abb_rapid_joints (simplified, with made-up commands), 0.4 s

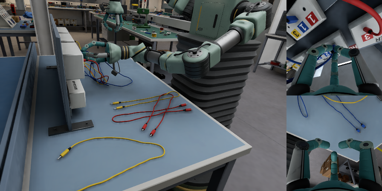R joints 120 40 -119 94 -97 97 -74, 522 -257 230, 0 0 -100, 1 -100 0, 26, tips 0 -21 132, 18 10 133, -18 10 133. L joints 62 11 -82 83 -6 -75 20, 723 -21 176, 99 -11 -1, 11 99 4, 6, tips 0 8 146, 11 -7 147, -11 -5 147. Torso joints 401. Base. Camera 840 760 384, -41 -79 -46, -90 43 8
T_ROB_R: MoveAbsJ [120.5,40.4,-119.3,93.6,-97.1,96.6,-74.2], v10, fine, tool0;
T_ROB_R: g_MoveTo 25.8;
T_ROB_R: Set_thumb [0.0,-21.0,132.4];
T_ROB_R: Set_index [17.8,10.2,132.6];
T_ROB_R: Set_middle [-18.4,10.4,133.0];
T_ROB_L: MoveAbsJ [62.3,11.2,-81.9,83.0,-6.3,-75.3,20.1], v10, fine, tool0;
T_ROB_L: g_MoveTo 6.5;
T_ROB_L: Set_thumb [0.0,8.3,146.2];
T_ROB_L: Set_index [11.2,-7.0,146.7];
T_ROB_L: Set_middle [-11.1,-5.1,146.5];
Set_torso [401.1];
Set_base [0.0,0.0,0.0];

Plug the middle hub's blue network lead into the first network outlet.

T_ROB_R: MoveAbsJ [120.4,40.3,-119.3,93.5,-97.1,96.6,-74.2], v10, fine, tool0;
T_ROB_R: g_MoveTo 25.9;
T_ROB_R: Set_thumb [0.0,-21.6,132.4];
T_ROB_R: Set_index [18.1,10.2,132.7];
T_ROB_R: Set_middle [-18.2,10.3,132.9];
T_ROB_L: MoveAbsJ [62.8,10.3,-81.9,80.5,-7.2,-74.1,20.6], v30, fine, tool0;
T_ROB_L: g_MoveTo 0.0;
T_ROB_L: Set_thumb [0.0,-0.5,141.8];
T_ROB_L: Set_index [-2.4,1.2,138.9];
T_ROB_L: Set_middle [3.0,1.4,139.0];
